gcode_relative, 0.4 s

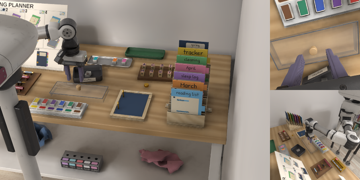R 649 -58 88, 0 0 -100, -6 100 0, 44. Base. Camera -552 -713 973, 77 26 -58, 29 -96 -4

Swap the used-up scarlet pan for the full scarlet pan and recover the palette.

G91 G1 X5.4 Y-4.7 Z-3.5
